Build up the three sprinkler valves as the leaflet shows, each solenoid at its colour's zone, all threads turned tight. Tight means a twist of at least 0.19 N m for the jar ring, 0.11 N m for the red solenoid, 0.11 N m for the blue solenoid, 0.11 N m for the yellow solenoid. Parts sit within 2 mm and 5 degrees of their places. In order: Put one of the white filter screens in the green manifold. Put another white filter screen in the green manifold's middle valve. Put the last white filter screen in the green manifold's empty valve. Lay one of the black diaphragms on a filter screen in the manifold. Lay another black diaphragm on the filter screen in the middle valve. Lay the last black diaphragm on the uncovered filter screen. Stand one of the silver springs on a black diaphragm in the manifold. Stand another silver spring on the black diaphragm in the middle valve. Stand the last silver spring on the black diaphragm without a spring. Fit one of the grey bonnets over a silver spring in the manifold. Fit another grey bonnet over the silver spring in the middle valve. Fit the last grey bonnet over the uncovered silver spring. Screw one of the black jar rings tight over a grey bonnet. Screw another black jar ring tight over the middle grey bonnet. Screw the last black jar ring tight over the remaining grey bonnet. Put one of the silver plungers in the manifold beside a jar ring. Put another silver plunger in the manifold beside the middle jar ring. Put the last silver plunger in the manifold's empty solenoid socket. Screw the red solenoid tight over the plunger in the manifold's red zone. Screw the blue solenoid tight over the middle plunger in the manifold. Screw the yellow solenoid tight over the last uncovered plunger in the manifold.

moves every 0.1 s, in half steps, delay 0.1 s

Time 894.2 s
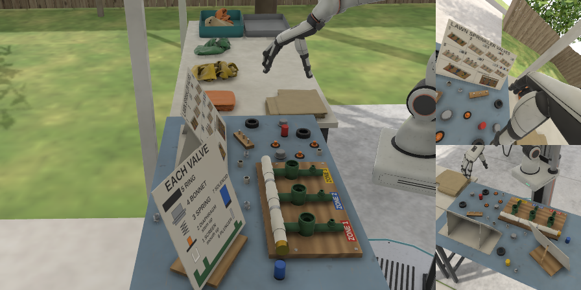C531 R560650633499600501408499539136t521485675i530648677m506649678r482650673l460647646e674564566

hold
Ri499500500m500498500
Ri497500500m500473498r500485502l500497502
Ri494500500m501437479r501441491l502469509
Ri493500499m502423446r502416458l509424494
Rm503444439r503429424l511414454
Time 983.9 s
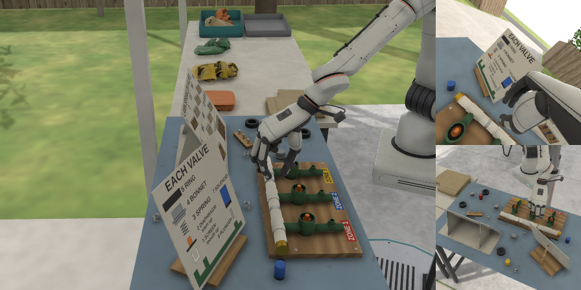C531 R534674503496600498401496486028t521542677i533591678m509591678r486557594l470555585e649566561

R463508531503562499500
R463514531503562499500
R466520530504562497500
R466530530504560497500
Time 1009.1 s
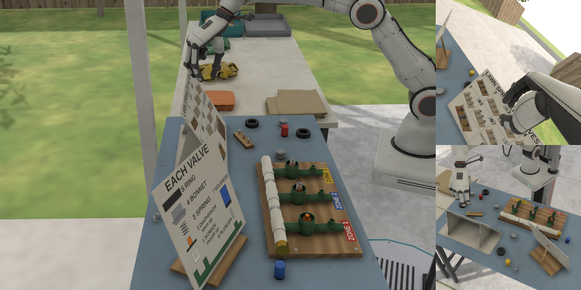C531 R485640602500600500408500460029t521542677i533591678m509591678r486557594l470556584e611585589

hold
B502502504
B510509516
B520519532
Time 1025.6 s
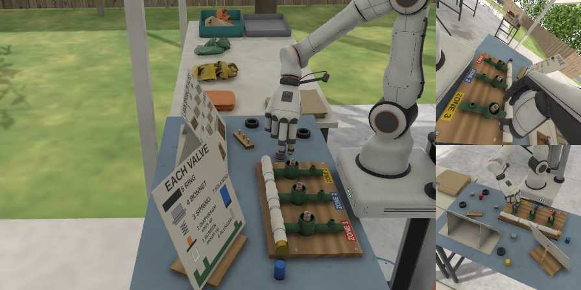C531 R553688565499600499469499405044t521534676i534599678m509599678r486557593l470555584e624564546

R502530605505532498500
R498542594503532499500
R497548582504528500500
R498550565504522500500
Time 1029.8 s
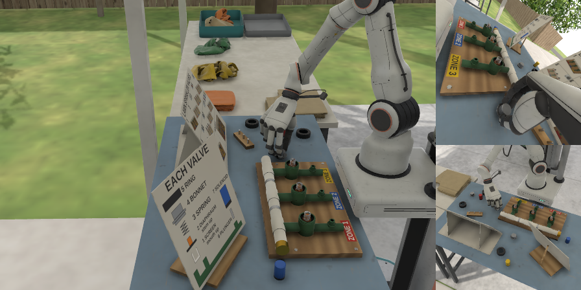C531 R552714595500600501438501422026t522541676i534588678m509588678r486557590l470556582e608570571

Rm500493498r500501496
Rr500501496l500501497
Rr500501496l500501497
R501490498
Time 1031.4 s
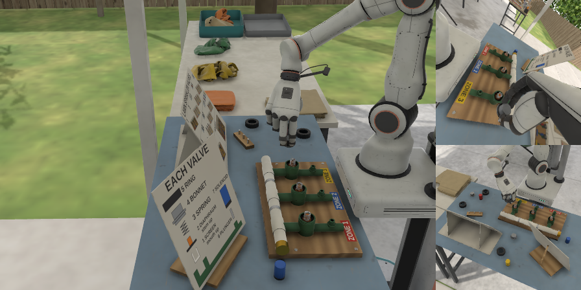C531 R555686569503599515473515405025t522542676i534588678m509588678r486560579l469560572e629563542

R508492446504476497500
R505510461501482498500
R501528474500490500500
R501534487500496500500
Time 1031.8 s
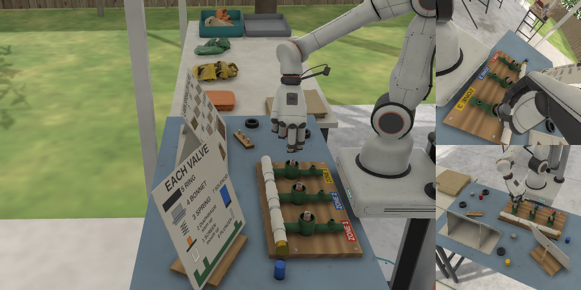C531 R556684557501598521491521403025t522542676i534588678m509588678r486560579l469560572e634564540

R502530496
R501520498
hold
hold
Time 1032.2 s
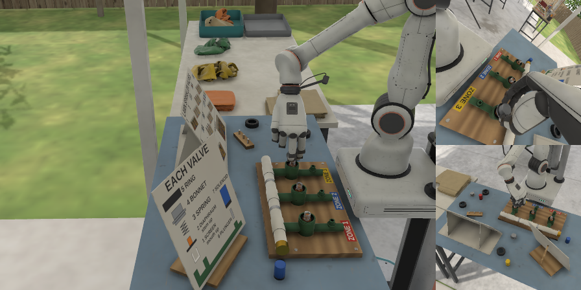C531 R556691556501598521493521403025t522542676i534588678m509588678r486560579l469560572e631564542

hold
R501506503
R500516504
R500520504498498499500
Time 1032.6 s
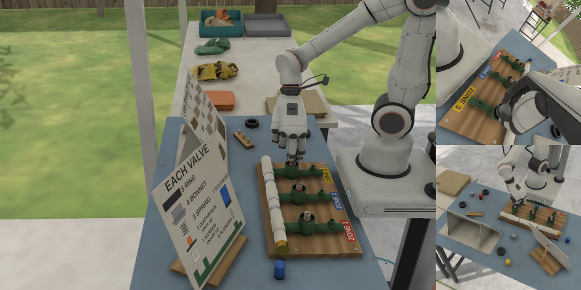C531 R556691556501598521493521402025t522542676i534588678m509588678r486560579l469560572e631563542

R500518504
R499510502
R501506498
R501504494
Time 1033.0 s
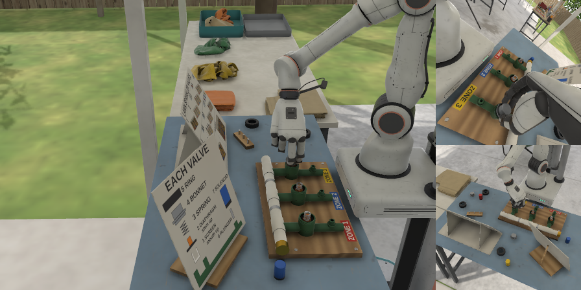C531 R556695556501598520494520402025t522542676i534588678m509588678r486560579l469560572e627563543

R501502494
R501500498496500503500
R501502503490500502500
R502504505487500500500
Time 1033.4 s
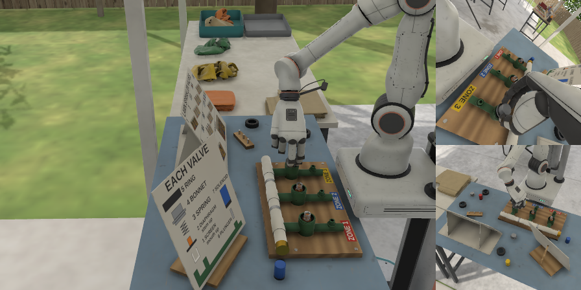C531 R556696555500598519494519402025t522541676i534588678m509588678r486560579l469560572e627563543

R500506509485500499500
R501506512479500501500
R502506514478500501500
R502506510485502499500
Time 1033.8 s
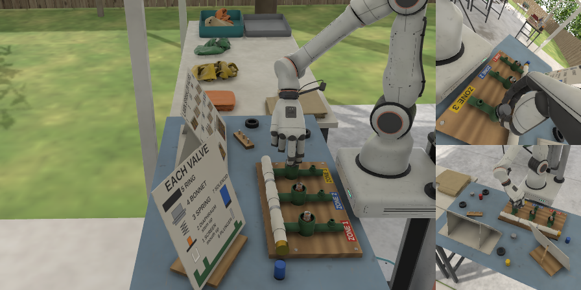C531 R556697556500600507494507400025t522541676i534587678m509587678r486560579l469560572e621564547

hold
R502504501500500500500
hold
hold
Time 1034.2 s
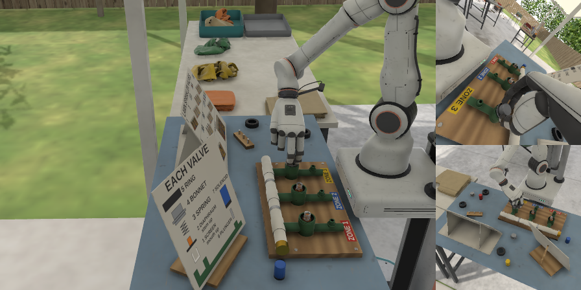C531 R556697557499600500493500400025t522541676i534587678m509587678r486560579l469560572e618564550

R502498501
R503494499504498500500
R500492496513500500500
R497492492521500499500
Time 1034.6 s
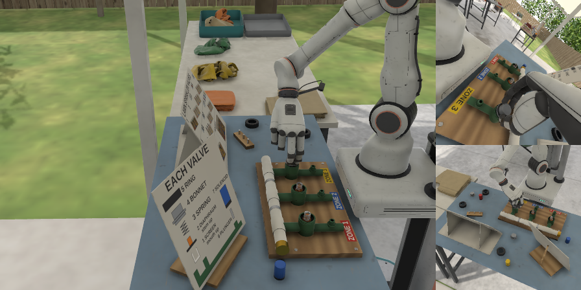C531 R556697557500600501493501400025t522541676i534587678m509587678r486560579l469560572e618564549

R496494489525500499500
R498494490525500499500i498495499m500493497r500501500
R499494493515500501500
hold
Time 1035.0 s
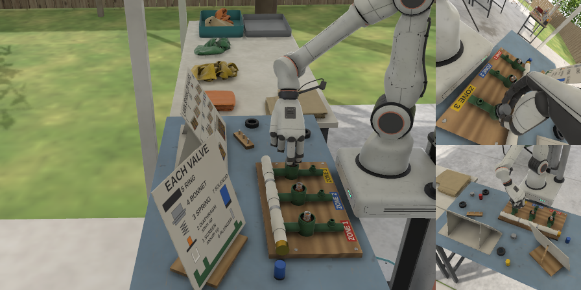C531 R555695556501598518493519402025t522541676i534588678m509587678r486560579l469560572e626563544

hold
hold
R504502502500498504500
R505504503501498507500
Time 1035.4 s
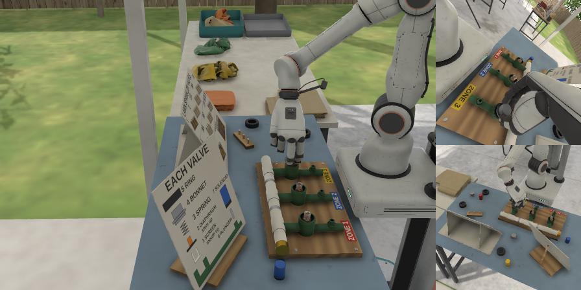C531 R555695556501598520493520402025t522541676i534588678m509587678r486561579l469560572e627563543

R504506500499500506500
R501506498
R501504494
R499502493
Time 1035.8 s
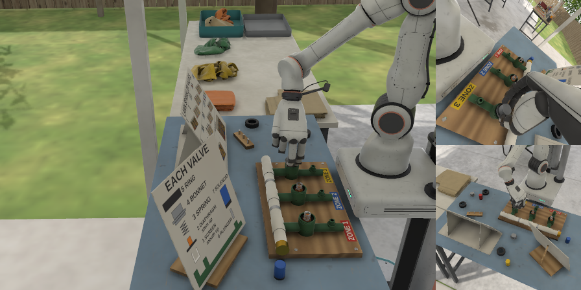C531 R556696556497598520493520402025t522541676i534588678m509587678r486561579l469560572e629563542

R499502497496498500500
R499504502491498500500
R500504504487500500500
R501506507484500501500
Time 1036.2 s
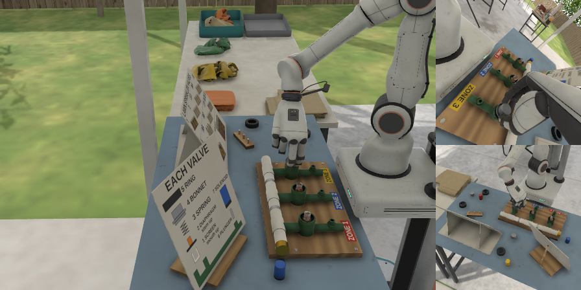C531 R556697555497598517494517402025t523541676i533588678m509586677r486561579l469560572e628563543

R499508511479500501500t498513497
R500508513478500501500
R500504509484502501500
hold
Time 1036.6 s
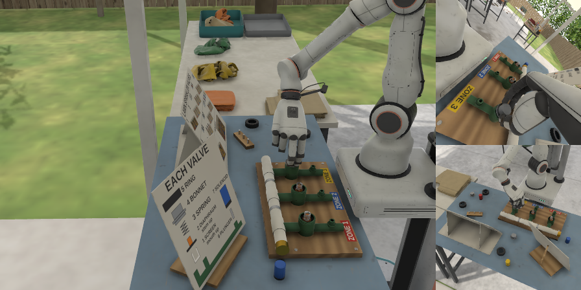C531 R556698557495600503494503400025t522541676i533588678m509586677r486561579l469560572e620564548

hold
hold
Rt500506499i500497499m500497499
Rt500501500i500500501m500500501
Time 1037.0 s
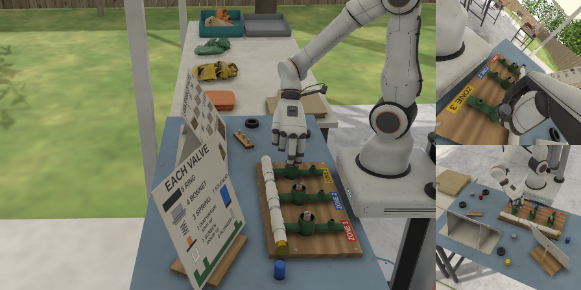C531 R556698557495600500493500400025t521541676i533588678m509586677r486561579l469560572e619564549

Rt500499500i500501500m500501500
Rt500499500i500502500m500502500
Rt500498500i500503500m500503500
Rt500498500i500503500m500504500
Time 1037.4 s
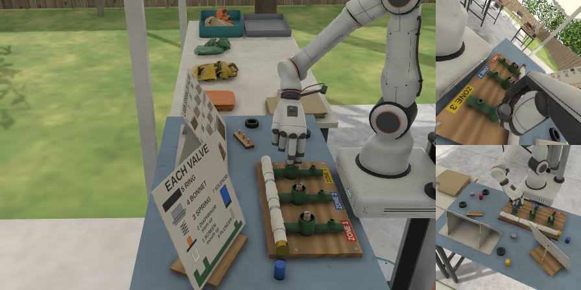C531 R556698557495600501493500400028t522539677i534589678m509587677r486561579l469560572e619564549

Rt500494500i500508500m500511501r500500504l501498505
Rt500496500m500512501r500498505l500498504
Rt500499500i500504500m500510501r500497510l501497508
Rt500502500m500501500l500499505
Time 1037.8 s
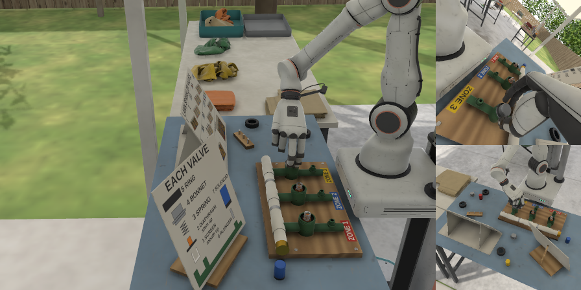C531 R556698557495600501493500400042t521534677i534596678m509597678r486560583l469558575e619564549

Rr500500505l500500505
Rm500497500r500500503l500500502
Rr500500503l501500502
Rl501500502
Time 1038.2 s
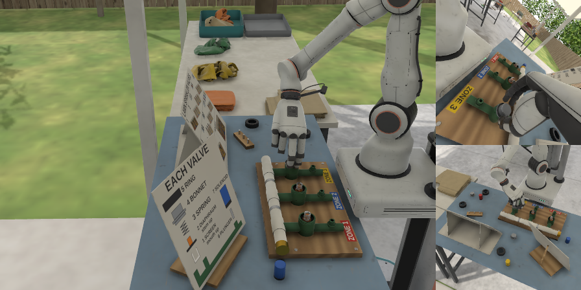C531 R556698557495600501493500400041t522536677i534597678m509598678r486558591l469557581e619564549

Rr500499502l501500502
R500492500t500498500i500502500m500502500l500499502
R500478500
R501464503l500499501
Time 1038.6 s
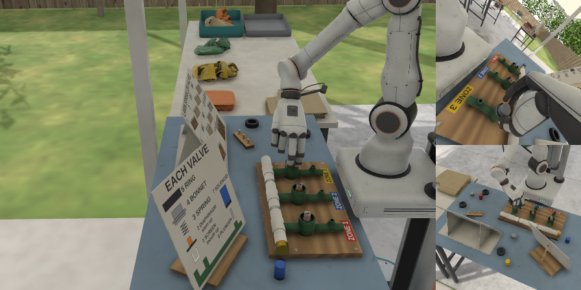C531 R556697557495600501493500400042t522535677i534598678m509598678r486557594l469556584e620564548

R501456507501502498500
R500458518499510497500l501500500
R503468532499520497500
R505480551499532497500
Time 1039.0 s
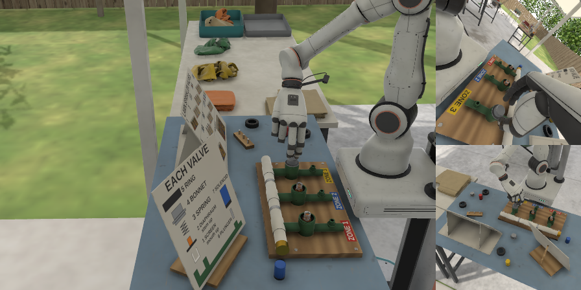C531 R556688559496600501488500401044t522534677i534599678m509599678r486557594l470555585e625563545

R505488569501544498500
R505496578501550498500
R504502581501552498500
R506504582501552498500
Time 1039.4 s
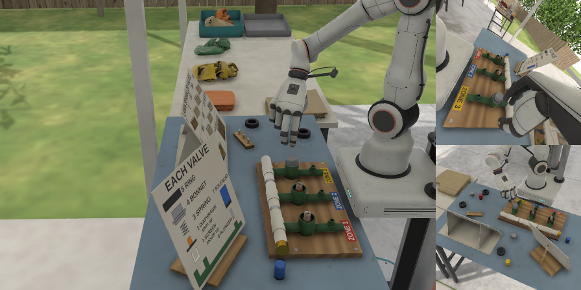C531 R558686574497600501456499410044t522534677i534599678m509599678r486557594l470556584e627563544

R506504582503550499500
R506506582503550499500
R506506582503552499500
R506506582503552499500
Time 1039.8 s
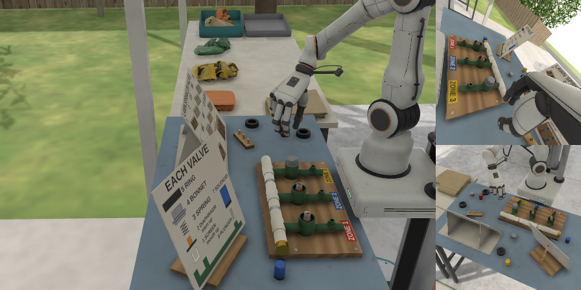C531 R559687592498600501425499434044t522534677i534599678m509599678r486557594l470556584e625563546

R506504580504550500500
R506504582504552500500
R506506582503552499500
R504506581503552499500
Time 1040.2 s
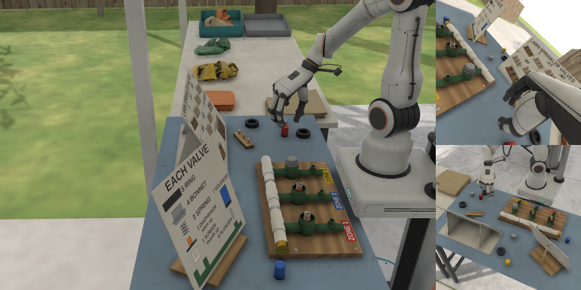C531 R560688610499600501406499467044t522534677i534599678m509599678r486557594l470556584e625564549

R506506582503552499500
R506506582503552499500
R506506582504552500500
R505508580504552500500
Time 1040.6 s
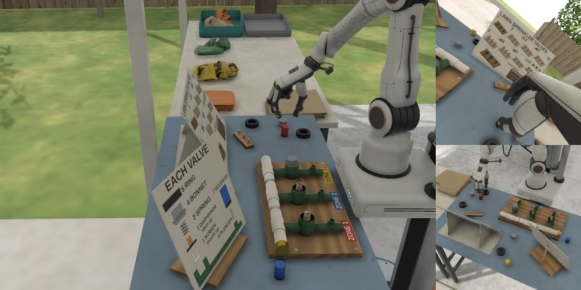C531 R561690628500600500400500506044t522534677i534599678m509599678r486557594l470556584e624564553

R505510580504552500500
R506514582504552500500
R505518578503550499500
R503526570503544499500
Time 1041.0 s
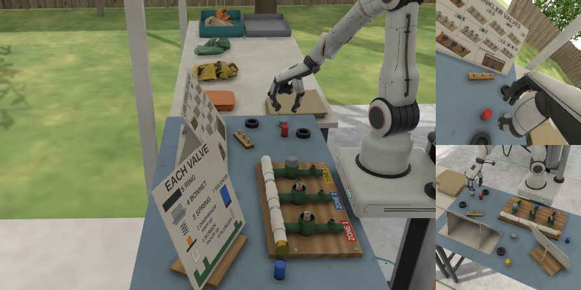C531 R563692645500600499410500543044t522534677i534599678m509599678r486557594l470556584e622565558

R502538556504536500500
R502546538504526500500
R501546521504514500500
R501540507504506500500
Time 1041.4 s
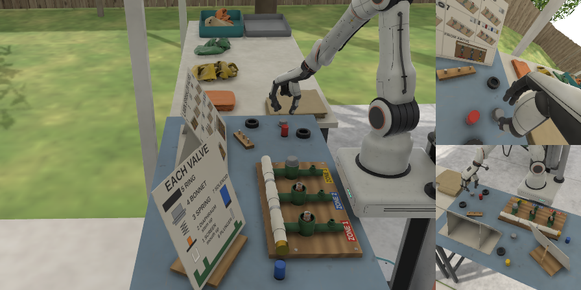C531 R563701657500600499422500563044t522534677i534599678m509599678r486557594l470556584e619567567

R500528500
R498516499
hold
R501500498
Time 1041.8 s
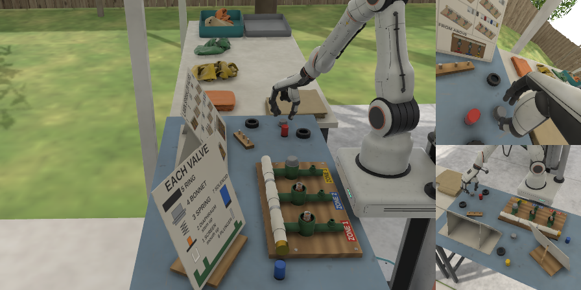C531 R563706657500600500423500564044t522534677i534599678m509599678r486557594l470556584e617569572

hold
hold
R499510497
R499522497
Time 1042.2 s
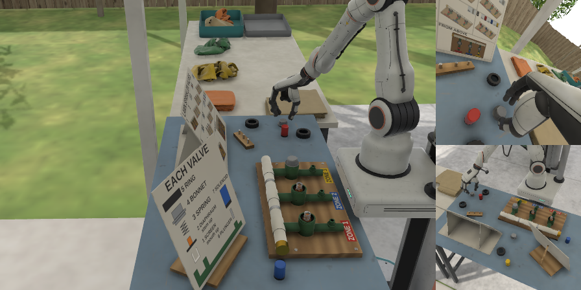C531 R563706657500600501423499564044t522534677i534599678m509599678r486557594l470556584e617569572

R501528498
R501524498
R501518498
R500512500
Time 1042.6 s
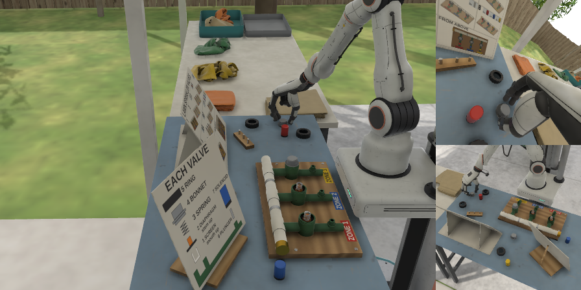C531 R563712657500600500423500564044t522534677i534599678m509599678r486557594l470556584e616570576

hold
R501500498
hold
hold
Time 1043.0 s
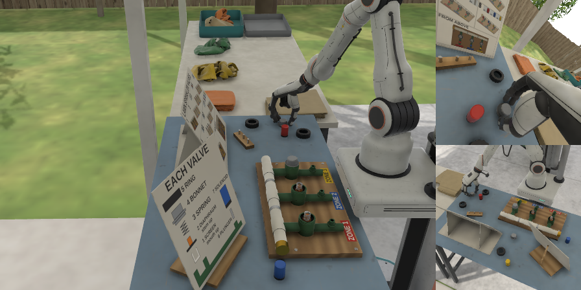C531 R563713657500600501423499564044t522534677i534599678m509599678r486557594l470556584e615571577

Rt500504500i500496500m500496500
Rt500506500i500493500m500494500
hold
Rt500505500i500493500m500494500
Rt500505500i500493500m500494500
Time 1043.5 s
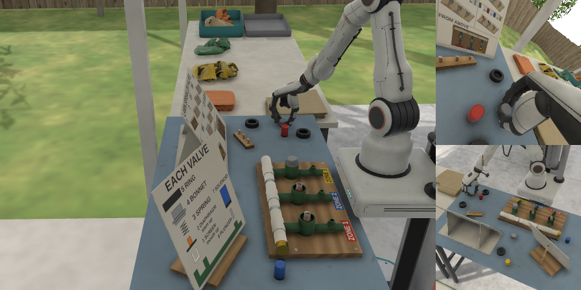C531 R563713657500600501423499564033t522539677i534593679m509594678r486557594l470556584e615571577

Rt500505500i500493500m500494500
Rt500500499i500499499m500494499
Rt500505499i499496499m500498499
Rt501510497i499494498m500497498r500501497l500500497
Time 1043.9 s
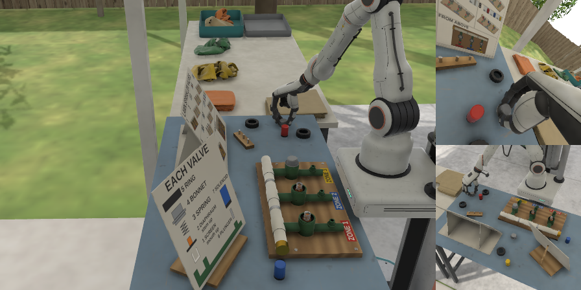C531 R563713657500600501423499564027t522540677i534588679m509589679r486557594l470556584e615571577

Rt501514497i499493498m500497498r500500496l501500496
Rt501511497i499494498r500500496
Rr500500496l501501496
Rr500500496
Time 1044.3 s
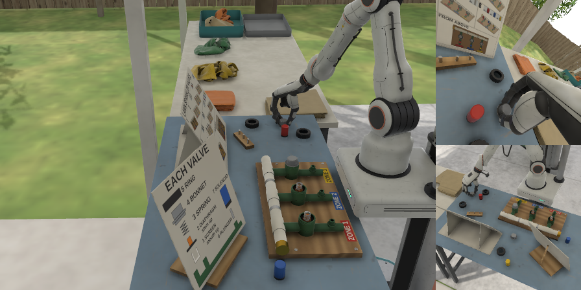C531 R563713657500600501423499564026t522541677i534588678m509588678r486557590l470556581e615571577

Rr500500496l501501497
Rr500501496l500501497
Rt501511497r499501496l500501497
R501488498r499501496l500501497
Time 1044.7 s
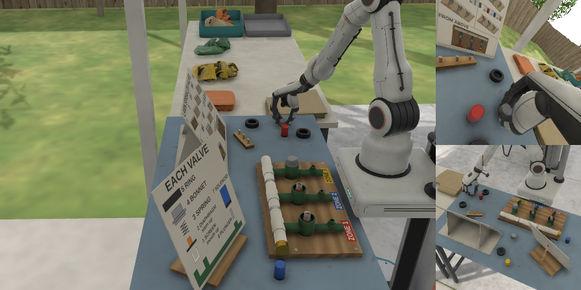C531 R563713657500600501423499564026t522541676i534588678m509588678r487557585l470557577e615571577

R499474497i499493498m500496498r499501497l500501497
R497456496r500501497
R492440494t501512497r500502498l500501498
R481426484499498497500t501513497m499495498
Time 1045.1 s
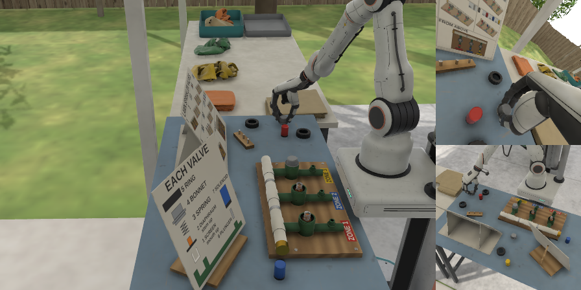C531 R563708657500600501423499564025t522542676i534588678m509589678r486558581l469558573e617569573

R468416474497496496500i498492498r499502499
R454414456497494496500r499502499
R445418439497494496500
R446430422495498496500
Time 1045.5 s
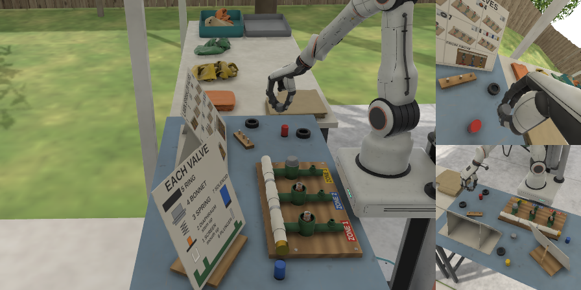C531 R556691652501600501422500562025t522542676i534588679m508589677r486560580l469559572e620565559

R450440408495500496500
R456450400495502496500
R464458397495504497500
R470466395495506497500
